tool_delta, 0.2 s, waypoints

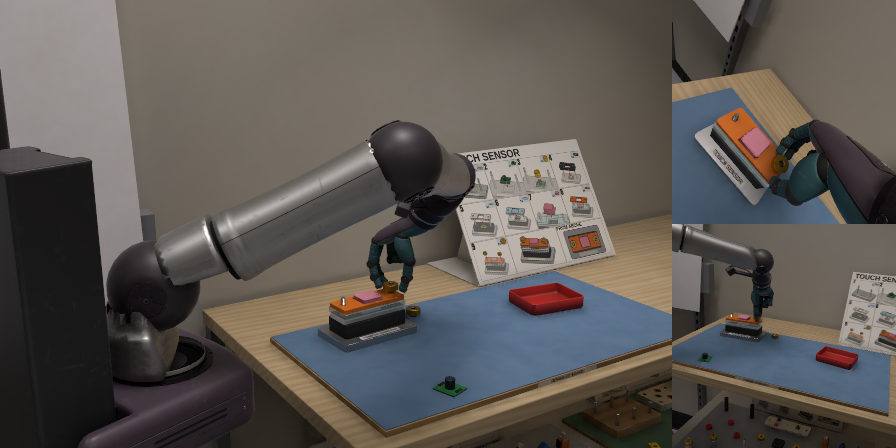R 96 471 1321, 0 100 -1, -76 1 65, 32, tips 15 23 124, 24 71 126, 6 71 126, -10 41 63, -22 40 57. Base. Camera 571, 0 26 96, 100 1 0

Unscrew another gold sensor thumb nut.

R501501500499500565499t500500500i500500500m501500500r500500502l500500502 B500500500
